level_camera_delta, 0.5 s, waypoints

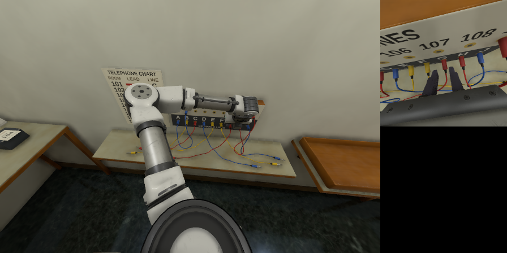R 222 477 483, 4 88 48, 100 -1 -7, 27. Base. Camera 689, 0 71 70, 100 0 0

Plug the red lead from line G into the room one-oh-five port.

R405509436499435496500 B500500500
